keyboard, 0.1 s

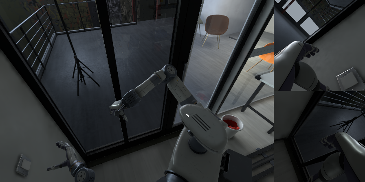R -139 657 519, 0 100 0, -84 0 54, 96, tips 15 -12 123, 21 106 124, 4 106 125, -13 107 122, -28 104 102. L -460 703 299, -100 0 -2, 2 0 -100, 96, tips 15 12 123, 21 -106 124, 4 -106 126, -13 -107 122, -27 -102 104. Base. Camera 1915, -3 66 75, 100 4 0

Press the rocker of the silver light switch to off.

esc
